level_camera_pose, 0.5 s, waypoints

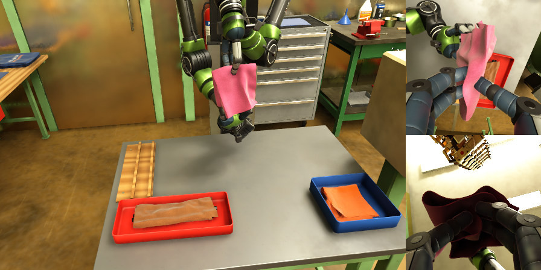R 94 418 815, 17 -79 -59, 96 0 27, 3, tips 0 -9 143, 12 11 145, -12 11 145. L 74 310 822, 1 100 -7, 21 -7 -98, 1, tips 0 9 142, 12 -11 145, -12 -9 144. Base. Camera 1560, -2 54 84, 100 4 0
R523605454517421441596500527003t500500500i500500500m500500500 L518577455501600493521493402001t500500500i500500500m500500500 B500500500

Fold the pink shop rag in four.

R524604454517421441596500527006t500498503i500500502m500500502 L518577455501600493521493402000t500485493i500514494m500511495
